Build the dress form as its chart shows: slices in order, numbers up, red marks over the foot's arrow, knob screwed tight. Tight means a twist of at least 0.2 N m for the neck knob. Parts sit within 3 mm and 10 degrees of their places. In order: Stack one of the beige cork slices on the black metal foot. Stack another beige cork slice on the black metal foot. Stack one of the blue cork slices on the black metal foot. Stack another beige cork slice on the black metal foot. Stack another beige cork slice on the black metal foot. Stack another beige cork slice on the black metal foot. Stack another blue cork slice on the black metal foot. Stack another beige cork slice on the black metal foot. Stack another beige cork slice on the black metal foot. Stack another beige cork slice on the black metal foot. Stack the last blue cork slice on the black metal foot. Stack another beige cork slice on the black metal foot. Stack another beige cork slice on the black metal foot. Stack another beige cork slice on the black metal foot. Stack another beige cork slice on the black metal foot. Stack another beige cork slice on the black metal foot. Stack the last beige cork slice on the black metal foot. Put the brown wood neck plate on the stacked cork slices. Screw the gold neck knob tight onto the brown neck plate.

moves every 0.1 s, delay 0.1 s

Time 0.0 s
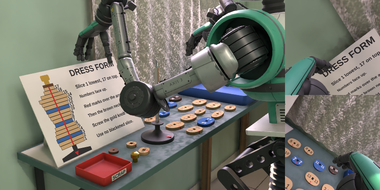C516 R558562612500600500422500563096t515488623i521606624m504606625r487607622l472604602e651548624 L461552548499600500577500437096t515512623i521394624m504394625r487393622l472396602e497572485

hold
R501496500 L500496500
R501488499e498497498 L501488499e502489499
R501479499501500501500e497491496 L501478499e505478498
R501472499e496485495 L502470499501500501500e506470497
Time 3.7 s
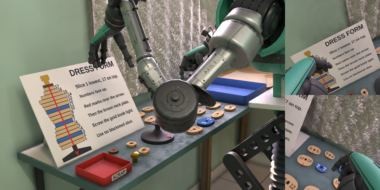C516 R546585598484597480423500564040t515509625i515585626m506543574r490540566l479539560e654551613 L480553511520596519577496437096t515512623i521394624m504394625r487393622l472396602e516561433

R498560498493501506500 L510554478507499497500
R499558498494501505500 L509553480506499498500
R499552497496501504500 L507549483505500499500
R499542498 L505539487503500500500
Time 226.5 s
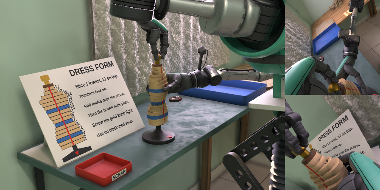C516 R511579547439517423422500562051t515513624i521579625m504579625r488578622l473578610e640577593 L512551548500600501442500419017t519470624i523440625m507437626r490457556l478458551e495504446

L500500500500492500500t499501500i500499500m500499500
L499500500500484500500t499502499i500499499m500499499
L499500500499475500500t499502500i500498500m500498500
L499500500499465500500t498507500i500490500m500493499r500502503l500501503
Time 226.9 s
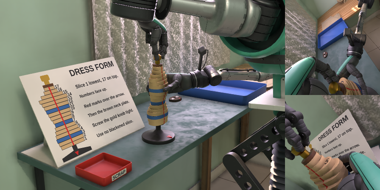C516 R511579547439517423421500562051t515513624i521578625m504579625r488578622l473578609e640577593 L512552548499600501456500410022t519473624i523437625m507434626r490457556l478458551e495504444

L500500500500460500500t497505500i500489500m500493499r500501503
L501499501501462500500t497503500m499496499r500502506l501502506e505487494
L501499501501470500500i500498500m499500500r500500504
L501499501500482500500t498500500i500502500r500500502l500500503
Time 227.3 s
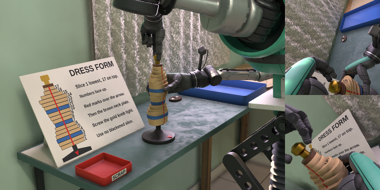C516 R511579547439517423421500562051t515513624i521578625m504579625r488578622l473578609e640577593 L511552548499600501505501400036t516478624i523426625m507428625r490459561l478460556e497500440

Lr500500502l500500502
Lr500500502
hold
Lr500500502l501500501
Lt500496500i500505500m500505500r500501502l501500501
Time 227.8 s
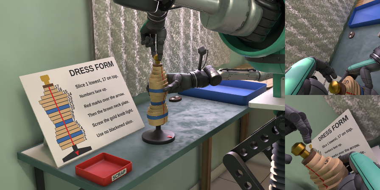C516 R511579547439517423421500562051t515513624i521578625m504579625r488578622l473578609e640577593 L511552548499600500516500401034t515478624i523429625m506429625r490459564l478461558e498498441

hold
Li500505500m500505500
Lt500497500i500505500m500505500
Lt500497500i500505500m500505500
